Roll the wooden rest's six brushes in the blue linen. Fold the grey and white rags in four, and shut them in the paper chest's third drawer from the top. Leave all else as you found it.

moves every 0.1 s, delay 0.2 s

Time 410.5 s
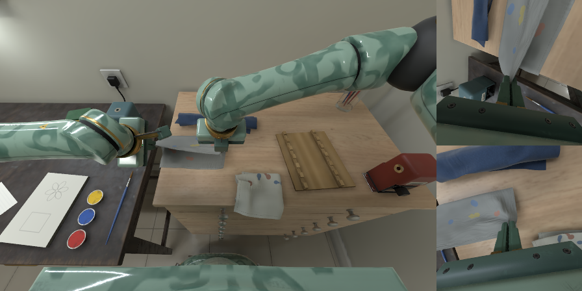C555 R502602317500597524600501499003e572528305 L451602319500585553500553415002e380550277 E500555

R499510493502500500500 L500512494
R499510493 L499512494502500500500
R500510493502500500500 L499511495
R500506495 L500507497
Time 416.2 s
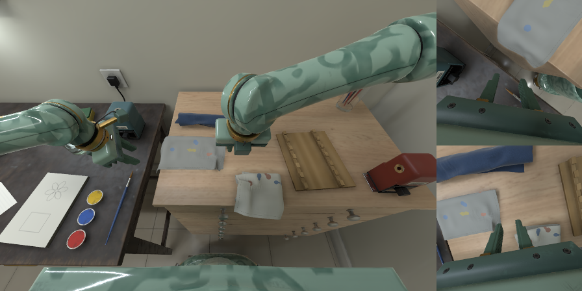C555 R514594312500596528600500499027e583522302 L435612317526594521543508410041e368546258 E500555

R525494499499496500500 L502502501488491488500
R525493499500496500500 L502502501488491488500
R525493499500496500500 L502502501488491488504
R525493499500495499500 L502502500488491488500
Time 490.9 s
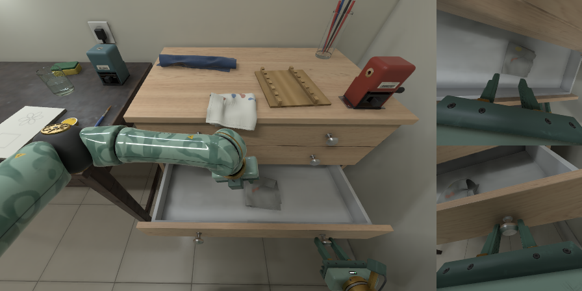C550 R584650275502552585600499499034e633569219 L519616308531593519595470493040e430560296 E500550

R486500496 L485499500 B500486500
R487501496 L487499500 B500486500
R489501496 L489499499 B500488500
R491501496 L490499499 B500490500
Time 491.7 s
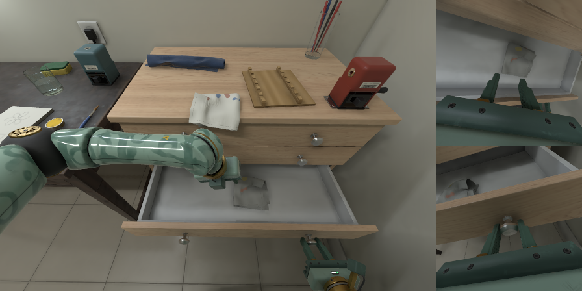C550 R574650275502552585600499499034e629577217 L509616308531593519595469493040e419560294 E500550

hold
hold
hold
R500500500500500500500 L498495500504504505503
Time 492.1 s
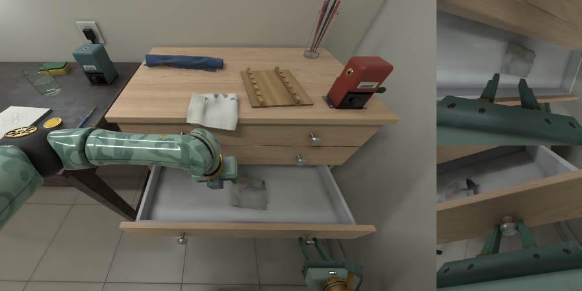C550 R573650275502552585600499499034e628578217 L507616308531593519595470493040e418560294 E500550

L495490501509509509505
L494488501511511511500
L494489501511511511500
L495488502511511511500
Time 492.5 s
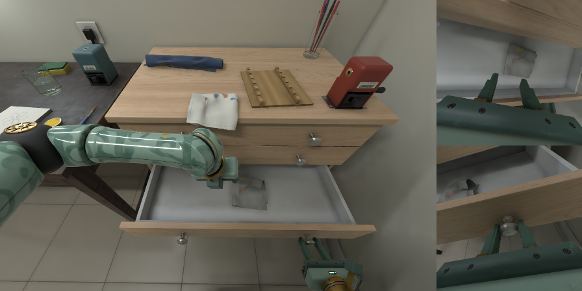C550 R572650276501552585600499499034e628578217 L506614309527594523596476485045e420557295 E500550

L494488502510511511504
L494488501510511511500
L495488501510511511500
L495487502511510511500
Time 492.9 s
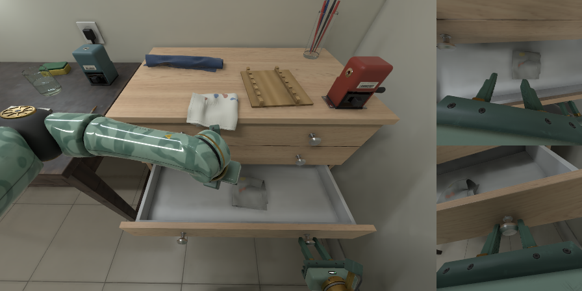C550 R572650276502552585600499499034e628578217 L504609310517592534594495467049e423550297 E500550

L495488501511510511505
L495488501511511511500
L495487502510511512500
L495487502510511512500
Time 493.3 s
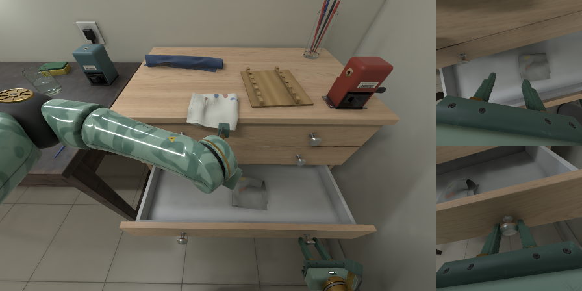C550 R572650276502552585600499499034e628578217 L502604310509588547587516454054e427544299 E500550

L495487501511510511504
L496487502511510511500
L496487502511511511500
L496487502510511511500
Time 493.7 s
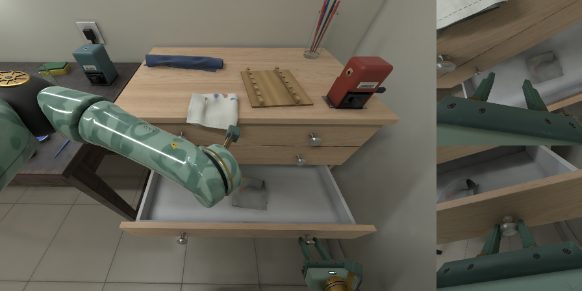C550 R572650276502552585600499499034e628578217 L500599311503581559575537445058e431537300 E500550

L495487501510511511504
L495487502511511511500
L495487503511511511500
L495487504511510511500
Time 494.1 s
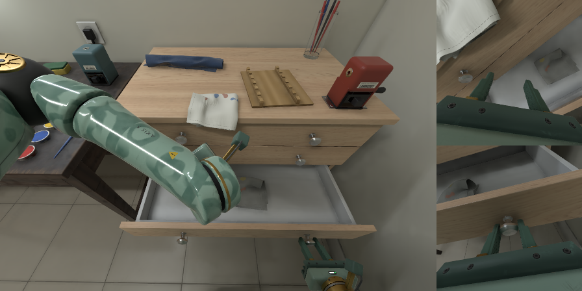C550 R572651276502552585600499499034e628578217 L498594312502571570558556441062e433532300 E500550

L495488504511510511503
L495488504510510511500
L495488504510511511500
L494488504511511511500
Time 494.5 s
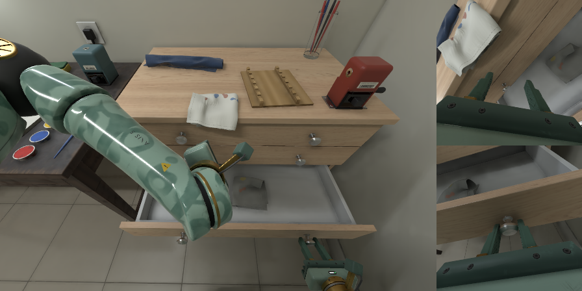C550 R572651276502552585600499499034e628578217 L496588313503560580538573444065e434528299 E500550

L495488503511511511504
L495487503511510511500
L495487504510510511500
L495488504510511511500
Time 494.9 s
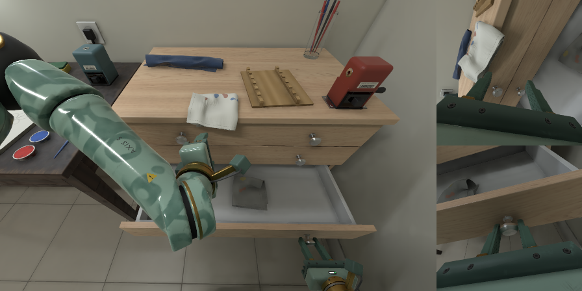C550 R572650275502552585600499499034e628578217 L494584315508548588517586452069e433524299 E500550

L496489503510510510500
L498493501507506506500
hold
hold
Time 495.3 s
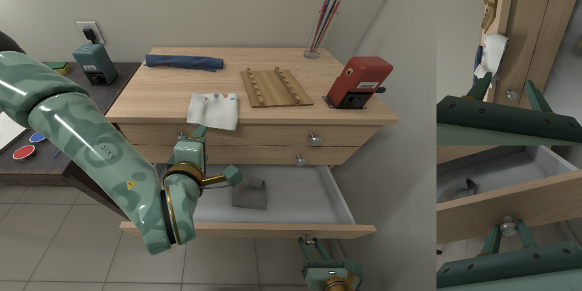C550 R572650276502552585600499499034e628578217 L492579317516536592496593464069e430521298 E500550

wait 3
L499500500
hold
L499499500
L500499500
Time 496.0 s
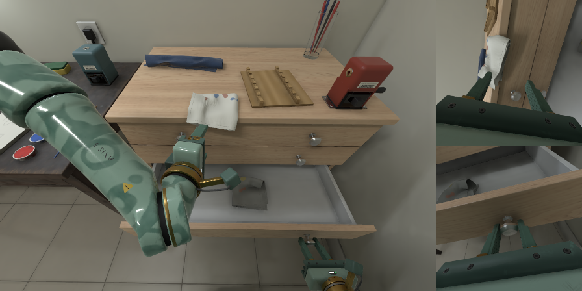C550 R572651276502552585600499499034e628578217 L492578317517534593494594467069e430521297 E500550

hold
L501499501
L503497506500499500500
L505495511500497500500
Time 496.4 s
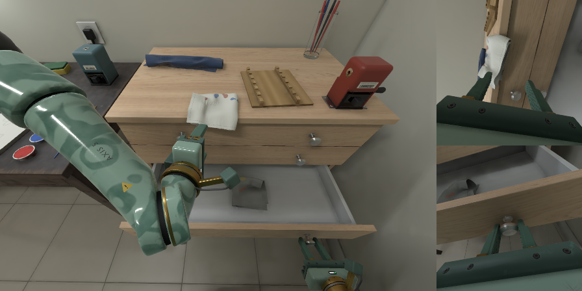C550 R572651276502552585600499499034e628578217 L491578317517534593494594466069e430521297 E500550

L506494513500496500500
L506494514500496500500
L506494514500496500500
L506494513500497500500
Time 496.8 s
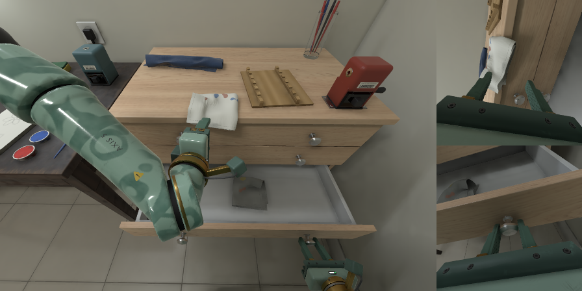C550 R572651276502552585600499499034e628578217 L494576322513534593495594466069e431519297 E500550

L504496512500498500500
L501498510
L499499509
L500499509
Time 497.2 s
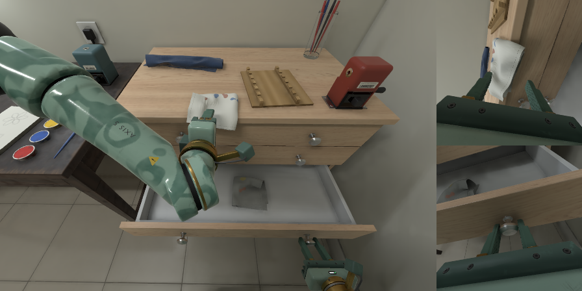C550 R572651276502552585600499499034e628578217 L496574327509534594497594466069e432519297 E500550

L500498509
L500498509e498496499
L500499509
L500499508500500500494
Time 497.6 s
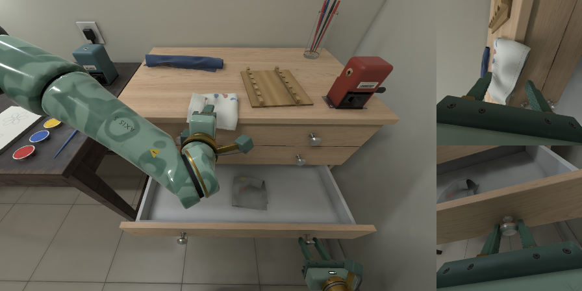C550 R572650275502552585600499499034e628578217 L496574332509534594497594466069e431518297 E500550

L499496504
L500493499500500500494
L500493496
L500494496500500500494
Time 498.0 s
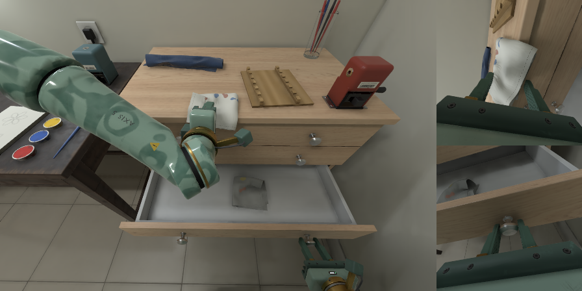C550 R572650275502552585600499499034e628578217 L495573334509534594497594466057e430517297 E500550

L499496497
L500497497500500500494
L500498498
L500499499500500500494
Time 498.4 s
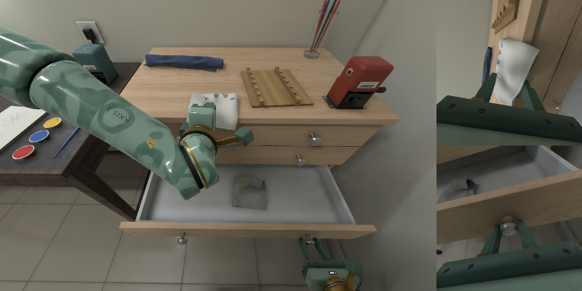C550 R572650275502552585600499499034e628578217 L495571333509534594497594466045e430516296 E500550

hold
L500500499500500500495
hold
L500500499500500500494
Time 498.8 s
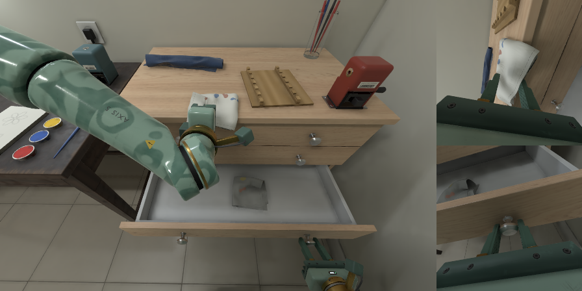C550 R572650275502552585600499499034e628578217 L495571332509534593497594466034e430516296 E500550

hold
L500501499500500500494
hold
L500501499500500500497
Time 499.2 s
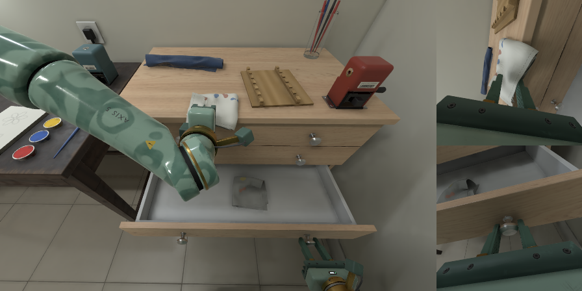C550 R572650275502552585600499499034e628578217 L495571332509534593497594466022e430516296 E500550

L500501499500500500494
hold
L500500499500500500496
L500500499
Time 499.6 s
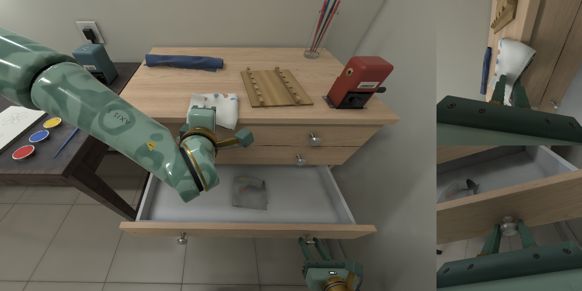C550 R572650275502552585600499499034e628578217 L495572332509535593497594466016e430516296 E500550

L500501499
L499501499501500500496
hold
L500499500500500500500
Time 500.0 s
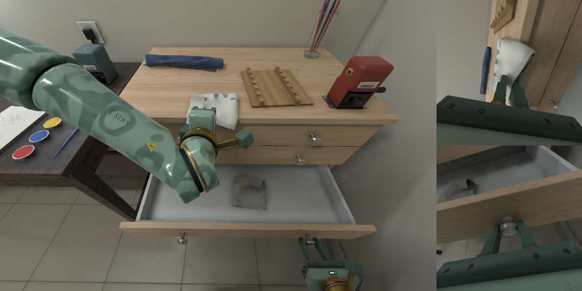C550 R572650275502552585600499499034e628578217 L495572332509535593497594466006e430516296 E500550

L500499500500500500497
L500499500500500500500
hold
hold
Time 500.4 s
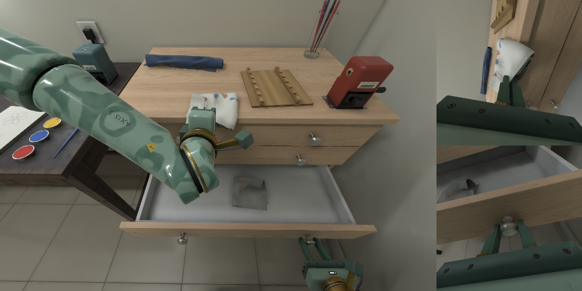C550 R572650275502552585600499499034e628578217 L495572332509534594497594466004e430517296 E500550

L499495498498499500500
L499491497496499500504
L499488496495499501500
L499489496495498501500
L499489496496498500500
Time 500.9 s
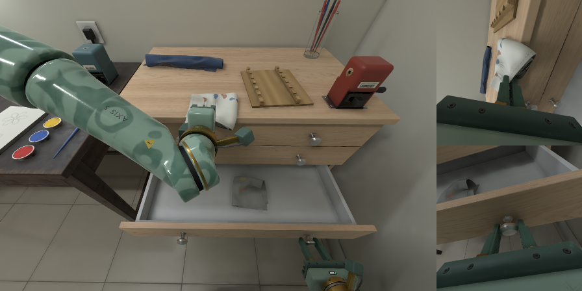C550 R572650275502552585600499499034e628578217 L495570331508537593497593463004e429515296 E500550

L499489496496498500500
L500493497497499500500
L500497499
hold
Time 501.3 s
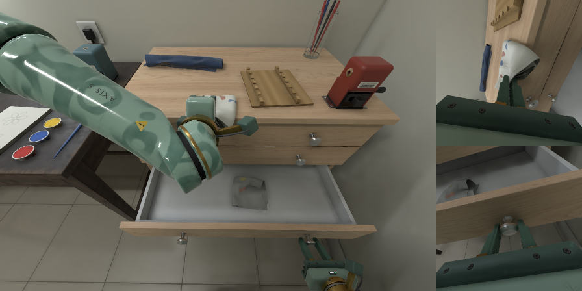C550 R572650275502552585600499499034e628578217 L495566330506543590497590457004e428510294 E500550

hold
L500495500496499500500
L499490501492497500500
L499487501490496500500
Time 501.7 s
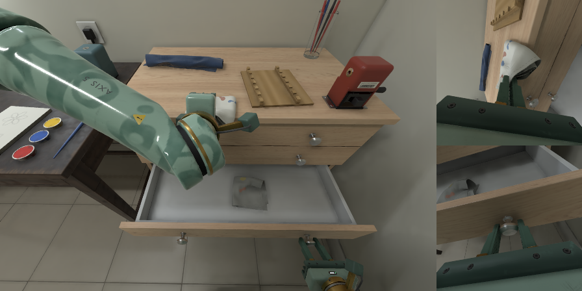C550 R572650275502552585600499499034e628578217 L495565329505544590498590456004e428510294 E500550

L499487501489496500500
L499488501489496500500
L499488501489496500500
L500487500490496499500
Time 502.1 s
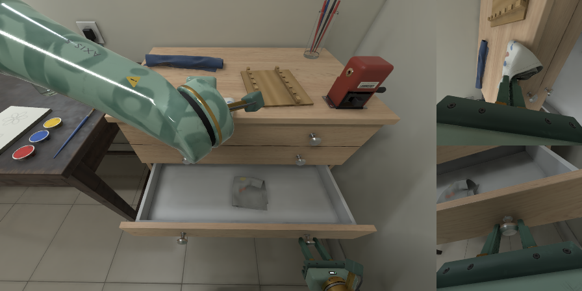C550 R572650275502552585600499499034e628578217 L494561330501556583500583444004e426506292 E500550

L500487500490496499500
L500487501490496500500
L499488501490497500500
L500492500494498500500
